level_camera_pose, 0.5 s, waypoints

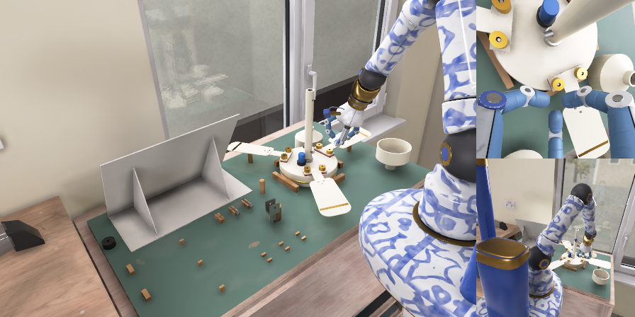R 282 594 1049, -30 93 22, 25 -15 96, 17, tips 0 -17 133, 14 9 133, -15 8 133. Base. Camera 733, -4 52 85, 100 8 0
R570648512470593522525485596017t500500500i500500500m500500500 B500500500

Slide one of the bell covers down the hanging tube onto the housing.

R572648522471594516556503583026t500494500i505502500m495503500
